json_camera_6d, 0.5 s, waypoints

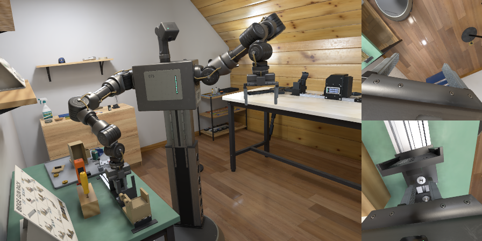R -290 337 1231, 10 96 27, 84 -22 49, 31. L 346 -80 1082, 9 96 27, 96 -2 -27, 110. Base. Camera 1527, -9 -96 -27
{"right": {"position": [-0.290, 0.337, 1.231], "rotation": [-0.526, -0.176, 0.832, 0.845, -0.222, 0.487], "gripper": 0.031}, "left": {"position": [0.346, -0.080, 1.082], "rotation": [0.254, -0.284, 0.925, 0.963, -0.017, -0.269], "gripper": 0.110}, "base": [0.000, 0.000, 0.000]}

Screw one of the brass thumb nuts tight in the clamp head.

{"right": {"position": [-0.294, 0.313, 1.225], "rotation": [-0.526, -0.178, 0.832, 0.845, -0.222, 0.486], "gripper": 0.031}, "left": {"position": [0.346, -0.080, 1.083], "rotation": [0.254, -0.283, 0.925, 0.963, -0.017, -0.270], "gripper": 0.110}, "base": [0.000, 0.000, 0.000]}
